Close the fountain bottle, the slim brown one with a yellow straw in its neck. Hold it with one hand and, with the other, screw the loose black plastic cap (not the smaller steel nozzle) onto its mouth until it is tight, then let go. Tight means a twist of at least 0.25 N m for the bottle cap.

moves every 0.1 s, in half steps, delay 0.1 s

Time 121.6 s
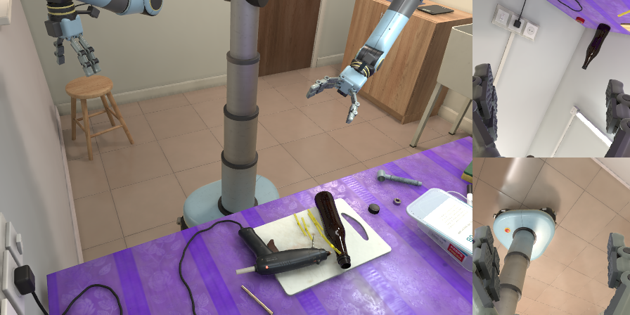C537 R392605485500600500413500550104e429574550 L564618463439528426578537449104e634541544

hold
L502500496501496504500
L501500489502488511496
L503500479506478522500
L505500469509470532500
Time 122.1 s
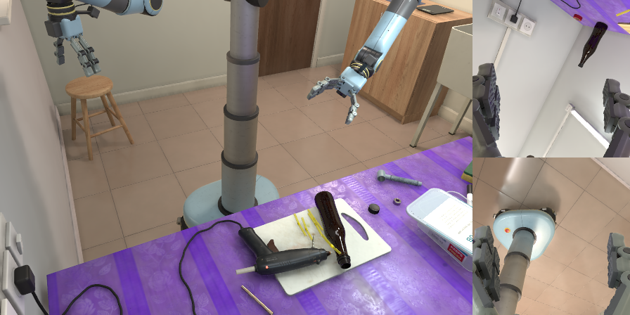C537 R392605485500600500413500550104e429574550 L564618461441526424578541453100e634543545

L507502462512462540500
L510504457514454549496
L513504457512450553500
L514506458513450555500
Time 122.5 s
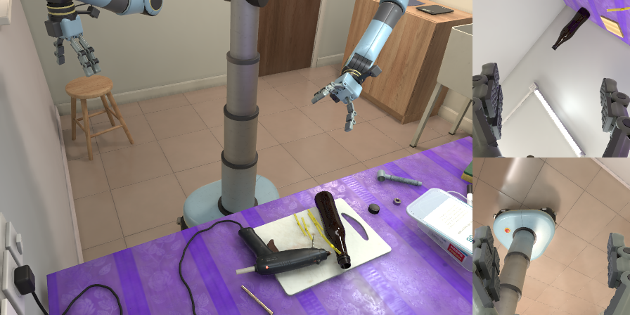C537 R392605485500600500413500550104e429574550 L566618453457517411571567479096e626552551

L515508460513450555500
L517512461513450555496
L518516466513450555500
L516518470513450555500
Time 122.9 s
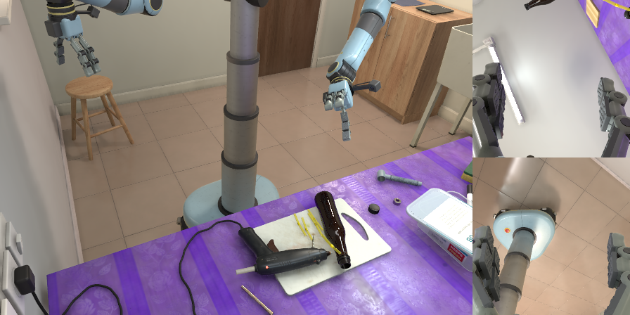C537 R392605485500600500413500550104e429574550 L569620445484513402543590505092e615563555

L516518473516450555500
L514520474516452555496
L514524477516452555500
L513526481516452555500
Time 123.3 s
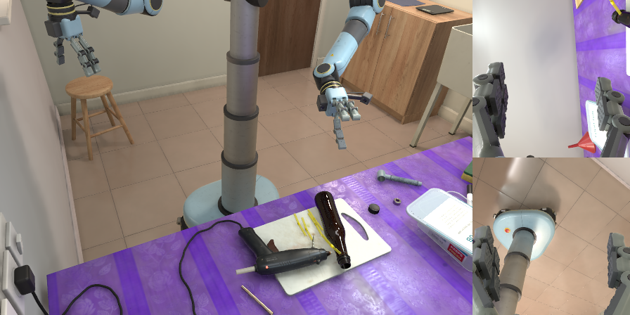C537 R392605485500600500413500550104e430574550 L573624439510522403500598522088e605571554

L510528484519452555500
L507528486521454554496
L504530489522454555500
L501532492522456555500
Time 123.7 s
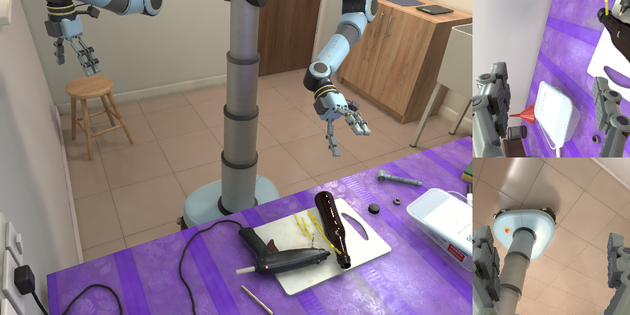C537 R392605485500600500413500550104e430574550 L574630436528541413456586526084e599577550

L496532493523456554500
L493532495525458553496
L490530498528460553500
L487530501528464553500
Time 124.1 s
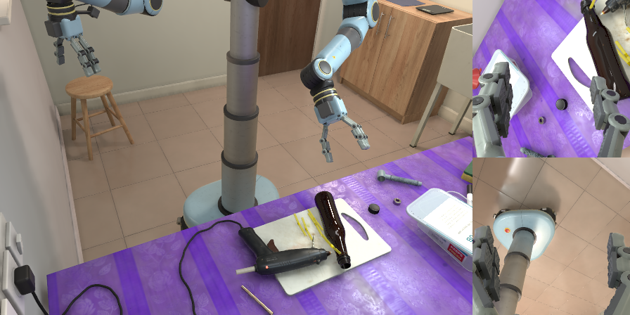C537 R392605485500600500413500550104e430574550 L573637435531565431421558519080e598579540

L483526502529466552500
L480526504531468550496
L479522503530472546500
L481518503527476543500
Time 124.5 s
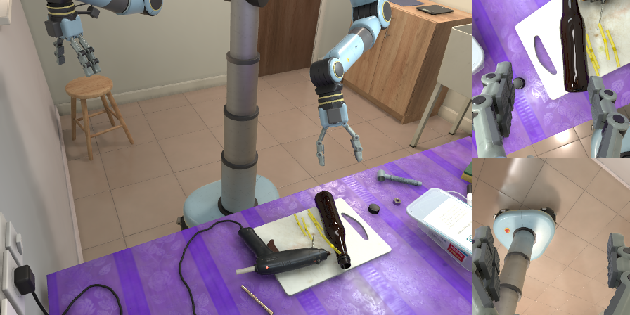C537 R392605485500600500413500550104e430574550 L570642435518586452403524506076e602576529

L484512503522482534500
L489508502515488524500
L491504502509494513500
hold
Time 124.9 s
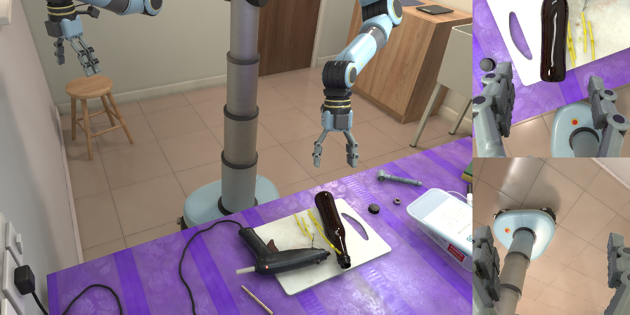C537 R392605485500600500413500550104e429574550 L567645436504594465400503496076e607573522

hold
hold
R501504502 L501506502
R500518500e500518500 L501520502e500518500
R500536500e500536500 L500536500e499536498
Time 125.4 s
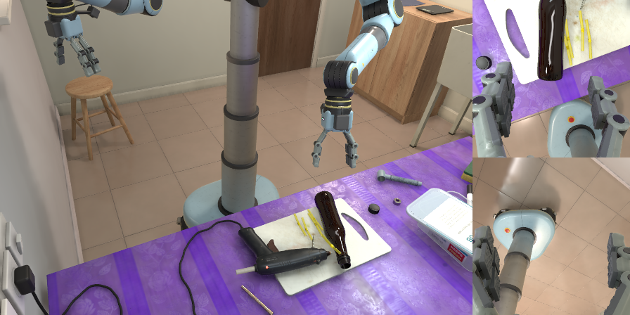C537 R392605485500600500413500550104e430574550 L567645436503594466400502496076e607573521

R501552502e501548502 L500550500e497550500
R500554500e501548504 L500552500e494550500
R500550500e501546502 L501550502e497548500
R498538501e499544498 L500540500e503544497
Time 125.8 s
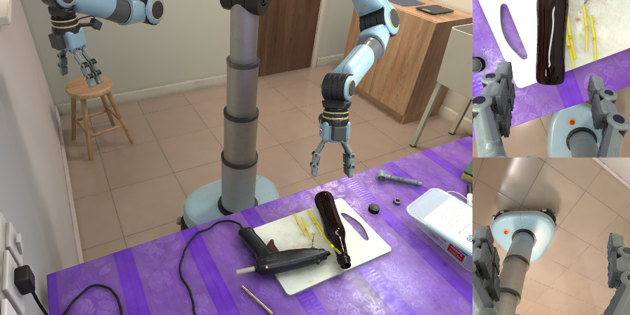C537 R392614485500600501413500550104e430582550 L567654436503594466400502496076e606581521

R498522501e497536497 L500524500e507532496
R500508500
hold
hold
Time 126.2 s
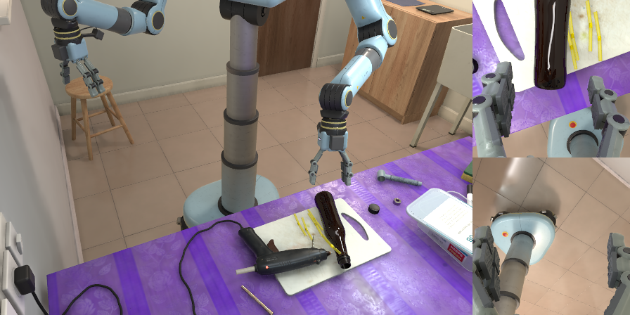C537 R392620485500600500413500550104e429589550 L567660436503594466400502496076e607588521

hold
hold
L500516497
L502534490
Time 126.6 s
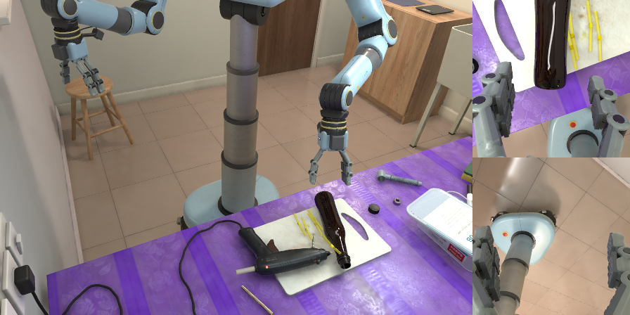C537 R392620485500600500413500550104e429588550 L567660436503594466400502496076e607587521

L501560483
L500572476
L501574477
L503562479500500500500
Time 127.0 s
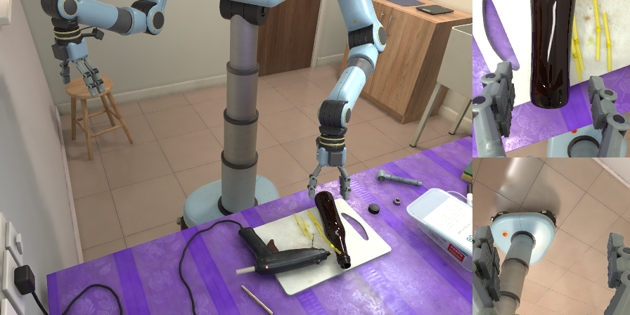C537 R392620485500600500413500550104e429588550 L567672432503594466400502496076e600592520

L502546485
L501532489500500500469
L500516494
hold
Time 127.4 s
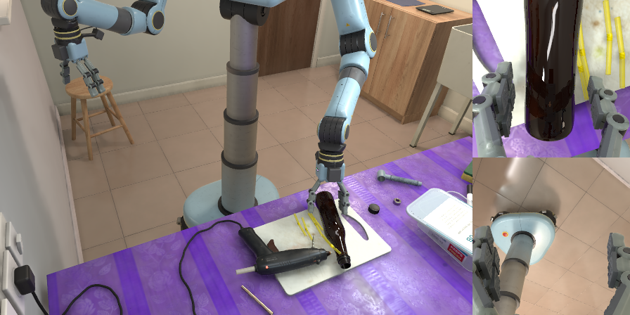C537 R392620485500600500413500550104e430588550 L567681429503594466400501496072e593595516

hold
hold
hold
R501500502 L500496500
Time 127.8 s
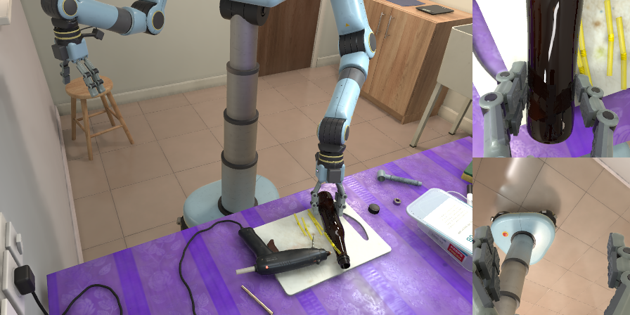C537 R392620485500600500413500550104e430588550 L567681428503594466400501496050e592595516

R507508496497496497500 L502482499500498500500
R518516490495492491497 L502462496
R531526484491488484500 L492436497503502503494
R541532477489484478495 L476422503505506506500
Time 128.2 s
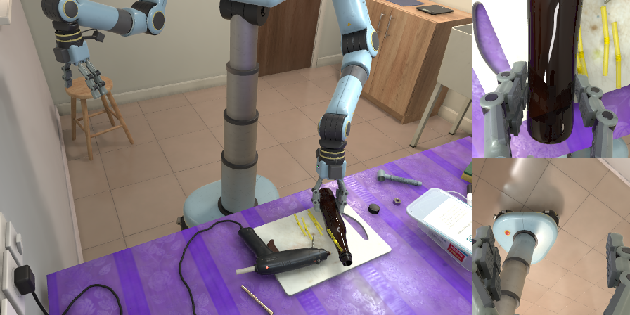C537 R394622484504600498412504547101e430589550 L567676428503594466400501495050e594594516

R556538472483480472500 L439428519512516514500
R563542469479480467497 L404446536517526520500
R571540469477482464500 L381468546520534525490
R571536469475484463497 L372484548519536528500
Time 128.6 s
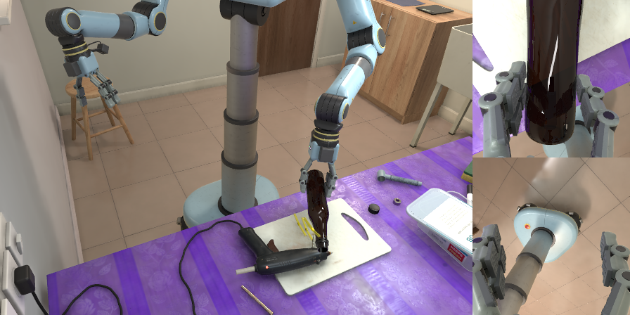C537 R406630478524596490409526533094e431590551 L554663432490596475401492508052e598592516

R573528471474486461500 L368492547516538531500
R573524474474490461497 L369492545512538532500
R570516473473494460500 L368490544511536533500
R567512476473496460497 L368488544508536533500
